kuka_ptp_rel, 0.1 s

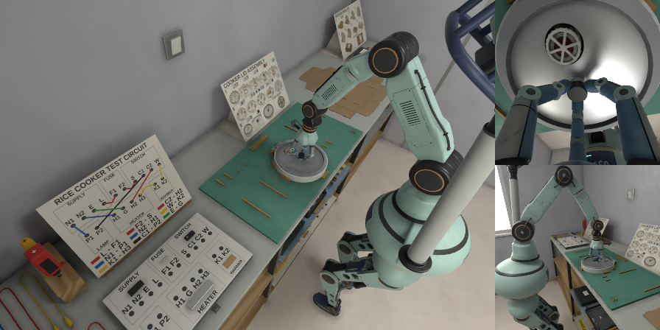R joints 7 30 115 7 28 125, 428 -45 62, 1 4 -100, -74 -67 -3, 21, tips 0 -18 146, 16 10 145, -16 10 146. Torso joints 283. Base. Camera 98 824 967, 39 -55 -74, -79 -62 4

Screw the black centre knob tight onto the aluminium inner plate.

PTP_REL {A1 0.06, A2 0.03, A3 -0.04, A4 0.25, A5 0.04, A6 11.53}
GRIP(6.4)
